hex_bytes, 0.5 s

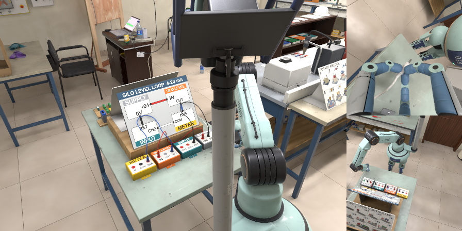R 337 859 1007, 21 81 -55, -67 -29 -68, 7, tips 0 -13 133, 8 4 131, -10 8 133. Base. Camera 907, -1 54 84, 100 2 0

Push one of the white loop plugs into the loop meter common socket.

8148117DD800800800FFF800800800800800800800800800800800800
